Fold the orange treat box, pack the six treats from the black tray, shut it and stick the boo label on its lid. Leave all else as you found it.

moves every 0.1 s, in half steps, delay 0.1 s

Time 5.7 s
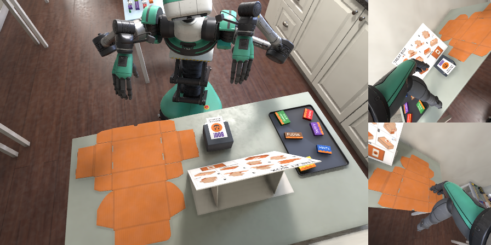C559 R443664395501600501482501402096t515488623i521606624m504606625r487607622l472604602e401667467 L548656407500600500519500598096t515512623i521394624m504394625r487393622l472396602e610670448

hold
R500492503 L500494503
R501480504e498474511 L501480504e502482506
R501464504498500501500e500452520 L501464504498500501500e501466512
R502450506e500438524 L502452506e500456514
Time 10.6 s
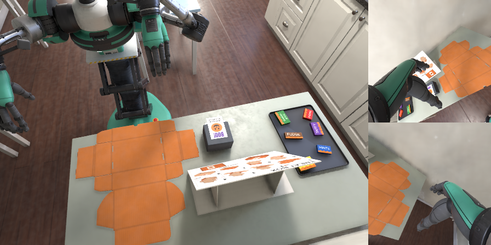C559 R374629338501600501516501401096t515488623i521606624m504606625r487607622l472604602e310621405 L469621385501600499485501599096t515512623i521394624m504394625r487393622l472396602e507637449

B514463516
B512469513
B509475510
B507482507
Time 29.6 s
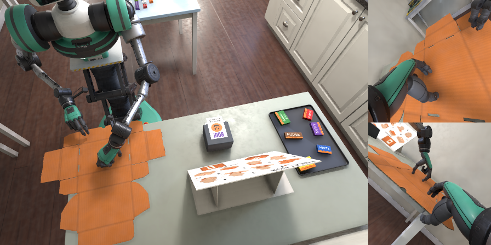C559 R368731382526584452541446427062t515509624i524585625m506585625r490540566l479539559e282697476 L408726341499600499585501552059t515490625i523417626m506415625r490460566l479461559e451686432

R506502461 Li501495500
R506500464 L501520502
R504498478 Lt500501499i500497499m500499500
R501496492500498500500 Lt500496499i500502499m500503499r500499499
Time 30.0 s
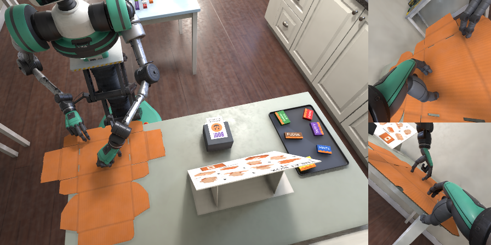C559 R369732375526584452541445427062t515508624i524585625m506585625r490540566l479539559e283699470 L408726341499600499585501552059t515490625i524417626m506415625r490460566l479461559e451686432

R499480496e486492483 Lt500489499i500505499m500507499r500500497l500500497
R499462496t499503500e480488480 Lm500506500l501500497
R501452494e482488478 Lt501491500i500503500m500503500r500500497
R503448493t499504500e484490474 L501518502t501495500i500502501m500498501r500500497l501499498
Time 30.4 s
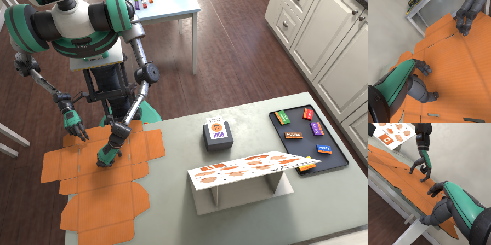C559 R369728374527584452542445427065t516506624i524585625m506585625r490540566l479539559e280698467 L408726341500600499585501552056t515489624i524417625m506420624r490460564l479461557e451686432

R504446485t499505500e487494465 Lt500497500i500500501r500500497l500500498
R504448475e490496455 Lt500498500i500499500m500497500r500499498l500499498
R506452464t499507500 L501522502502500499500t500499500l500499500
R509460454 Lt501500500i500498500r499499501l500500501
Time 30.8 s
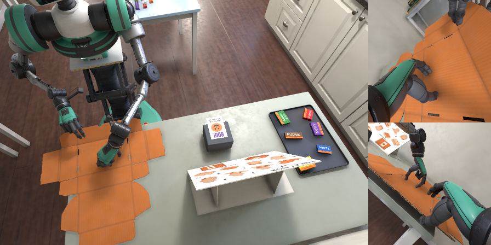C559 R370716371527584452542445428066t515505624i524585625m506585625r490540566l479539559e278697457 L408726341500600499585500552055t515489624i523419625m506418625r491460561l479460554e451685431

R512470445t499508501 Lm500499500l500500502
R513480439t500509501 Lr500500502
R513496436t501511501 Lr500500502l500500502
R513510436t501512500
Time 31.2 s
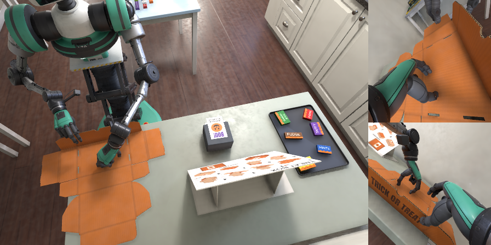C559 R372710361527584452542446427067t514504624i524585625m506585625r490540566l479539559e280697448 L408726340500600499585501553056t515488624i522418625m506417625r490459562l479460556e451686431

R510520446t501511500 Lt500501501r500500501
R508524460t502510500 Lr500500501
R505518477 Ll501501501
hold
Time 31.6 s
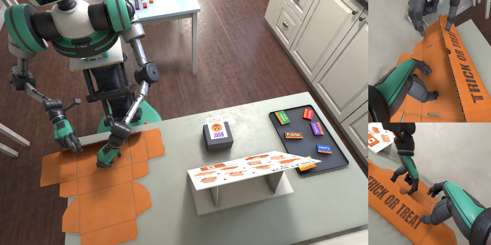C559 R374714349526584453542446427061t514510625i524585625m506585625r490540566l479539559e285699440 L408726340500600499585500553055t514488625i522418625m506417625r490460564l478460557e451686431

Rt501506499 Lt501502500
hold
R502506496t501504499
R502510489500498500500t501502500
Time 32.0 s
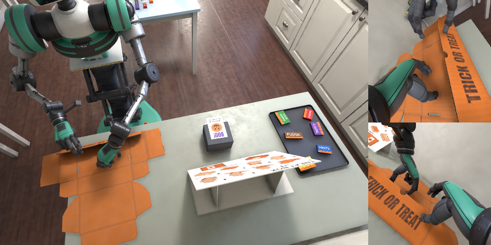C559 R375714349527584453542446427058t515512624i524585625m506585625r490540566l479539559e285699440 L408726340500600499585500553056t514488624i523418625m506417625r490460564l479461558e451686431

R500514480500496500500
R500518476500494500500t501501500 Lr500500501
R500518476500494500500t499502500
R498518480t498503500
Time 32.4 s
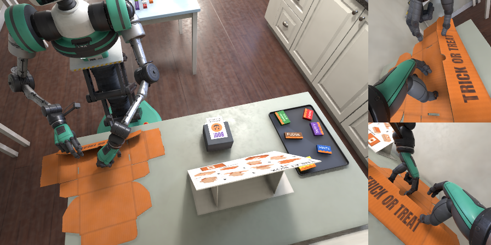C559 R375715346528584454544446429061t517510624i524585625m506585625r490540566l479539559e285697438 L408726341500600499585501553056t514488624i523417625m506417625r490460565l479461558e451686431

hold
Rt496503500
hold
R498514494t495504501
R498508497t494504501
R496502501
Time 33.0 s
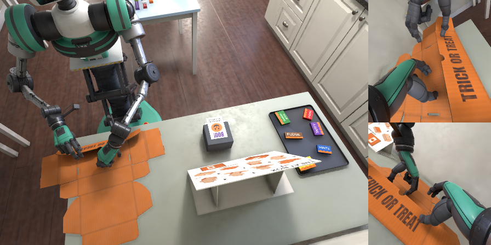C559 R375715345528584454545446429061t518509624i524585625m506585625r490540566l479539559e284696436 L408726341500600499585501553056t514488624i523417625m506417625r490460565l479461558e451686431

R496504501t493503500
hold
Rt494501499
hold
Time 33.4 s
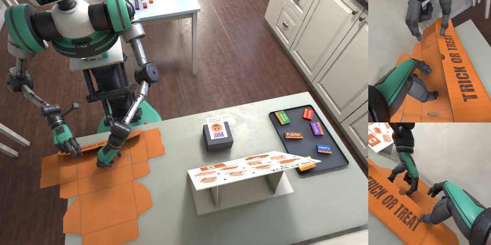C559 R375715346529584454545446429060t514510625i524585625m506585625r490540566l479539559e284696437 L408726341500600499585501553056t514488624i523417625m506417625r490460565l479461558e451686431

hold
Rt496500499
hold
R497504502t497500500
R490490531
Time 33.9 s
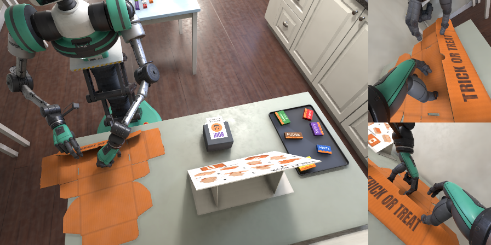C559 R374714346529584454544446429061t513510624i524585625m506585625r490540566l479539559e284696437 L408726341500600499585501553056t514488624i523417625m506417625r490460565l479461558e451686431

R481480560t498499500
R470492575t500499500e453482558
R460512571501498502500t501499500
R447526543510486507500t502499500
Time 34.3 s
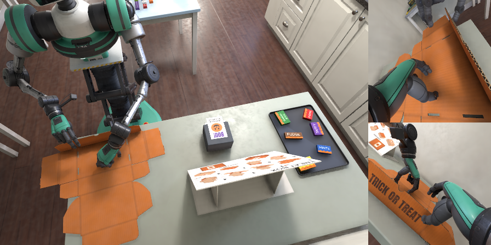C559 R368712360528584454545446429061t512509624i524585625m506585625r490540566l479539559e274693448 L408726340500600499585501552056t514488624i523417625m506417625r490460565l479461558e451686431

R439532514520472515500t503499500
R440528496524468520500
R446524487524470520500
R450520482523474518500
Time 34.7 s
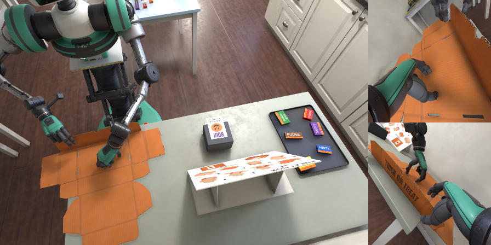C559 R356718362525593473566463434062t514508624i524585625m506585625r490540566l479539559e259668437 L408726340500600499585500553056t514488624i523418625m506417625r490460565l479461558e451686431

R462510485514484512500
R483502493505494504500
R497502500503498500500
hold
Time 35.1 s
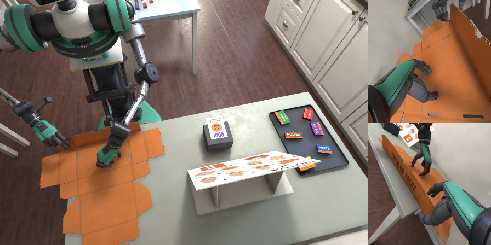C559 R351719360522596480572470437062t514508624i524585625m506585625r490540566l479539559e257660433 L408726340500600499585501552056t514488624i523417625m506417625r490460565l479461558e451686431

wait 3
R500502497
R502502496
hold
hold
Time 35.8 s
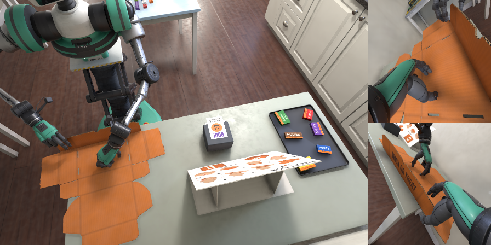C559 R351720360522596481572471437062t514508624i524585625m506585625r490540566l479539559e258661433 L408726340500600499585501552056t514488624i523417625m506417625r490460565l479461558e451686431

hold
L505518504 B500498501
R504500499 L508518504 B500496502
R507502500500502500500 L508518504502502499500 B500494503
R510502503 L511518505 B499491505
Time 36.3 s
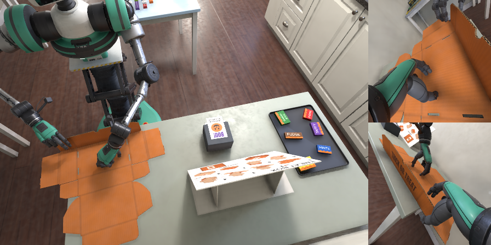C559 R351719360522596481572471438062t514508624i524585625m506585625r490540566l479539559e257661433 L408726341500600499585501553056t515488624i523417625m506417625r490460565l479461558e451686431

R512500503500502500500 L514518502502502499500 B499488506
R513500505 L515518504 B499487506
R515502504500502500500 L515518504502502499500 B499486507
R518500504500504500500 L518518504502504499500 B499486507
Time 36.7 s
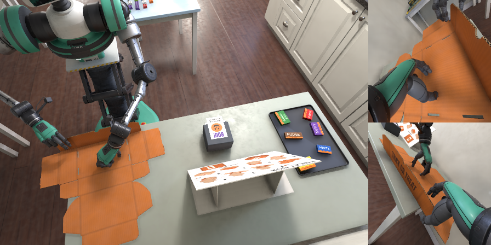C559 R351720360522596481573471438062t514508624i524585625m506585625r490540566l479539559e253665429 L408726341500600499585501553056t514488624i523418625m506417625r490460565l479461558e447685433

R516500506 L516518506 B500486507
R515500504500502500500 L515518504502502499500 B500487507
R514500502 L514518502 B499488506
R511500502500502500500 L512518503502502499500 B499490505
